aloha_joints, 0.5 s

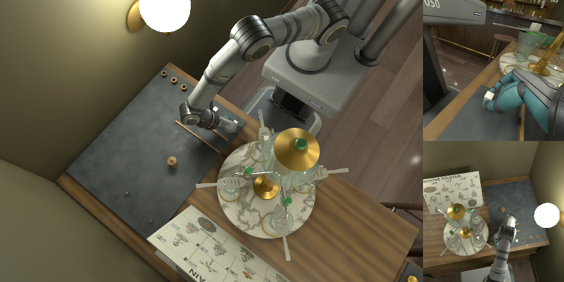R joints 24 66 -1 83 22 76 -120, 341 -84 21, -55 -1 -84, -3 100 0, 10, tips 13 23 104, 13 55 106, 5 36 62. Torso joints 587. Base. Camera 743 117 1044, -27 -21 -94, -60 80 0
[0.424, 1.156, -0.021, 1.455, 0.379, 1.331, -2.090, 0.12, 0.013, 0.023, 0.104, 0.013, 0.055, 0.106, 0.005, 0.036, 0.062, 0.587, 0.000, 0.000, 0.000]

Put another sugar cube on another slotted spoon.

[0.424, 1.156, -0.021, 1.455, 0.379, 1.331, -2.090, 0.00, 0.013, 0.029, 0.103, 0.014, 0.045, 0.104, 0.005, 0.036, 0.061, 0.587, 0.000, 0.000, 0.000]
